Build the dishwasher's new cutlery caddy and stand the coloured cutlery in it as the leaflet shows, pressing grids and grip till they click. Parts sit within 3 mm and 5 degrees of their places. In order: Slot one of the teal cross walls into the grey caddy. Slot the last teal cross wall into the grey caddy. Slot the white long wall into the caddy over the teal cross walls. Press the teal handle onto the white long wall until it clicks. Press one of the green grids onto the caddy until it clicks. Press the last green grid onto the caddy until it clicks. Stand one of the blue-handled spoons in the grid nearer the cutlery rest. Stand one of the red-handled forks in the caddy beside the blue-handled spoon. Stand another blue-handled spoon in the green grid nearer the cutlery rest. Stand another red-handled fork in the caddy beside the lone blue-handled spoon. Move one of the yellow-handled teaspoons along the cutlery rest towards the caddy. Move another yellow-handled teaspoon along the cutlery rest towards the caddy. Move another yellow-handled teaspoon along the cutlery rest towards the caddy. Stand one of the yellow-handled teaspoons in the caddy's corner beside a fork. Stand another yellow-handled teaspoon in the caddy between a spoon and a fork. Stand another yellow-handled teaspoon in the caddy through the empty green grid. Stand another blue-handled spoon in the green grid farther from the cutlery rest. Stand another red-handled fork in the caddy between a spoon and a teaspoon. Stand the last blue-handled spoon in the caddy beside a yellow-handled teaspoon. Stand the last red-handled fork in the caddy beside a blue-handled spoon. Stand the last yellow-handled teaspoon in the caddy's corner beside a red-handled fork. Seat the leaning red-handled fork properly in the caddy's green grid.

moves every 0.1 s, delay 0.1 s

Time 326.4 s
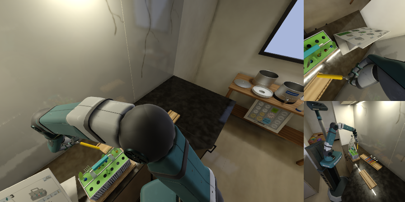C543 R409626316509582556429545446000t514539624i523554625m507552625e504541275

R534470479498502501500
R536479476499501502500
R538489473499500503500t502510497
R539503472500499506500
R537517472502498510500
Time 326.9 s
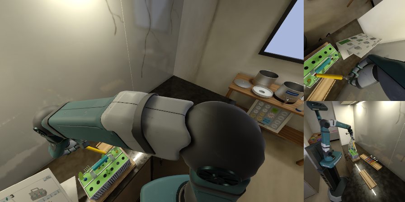C543 R428614302505583556425540447000t514539624i523554625m507552625e529533265

R535527474503497513500
R531532478503497514500
R523532484503497513500
R515529490502498510500
R506522496501500506500
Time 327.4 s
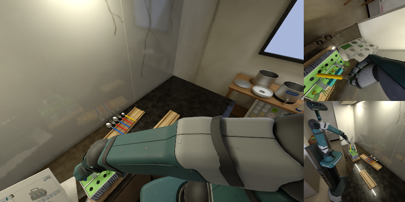C543 R443629292482578560420524445000t515539624i523554625m507552625e546533261

R499515500500500504500
R498508501
R500502501500500500500
hold
hold
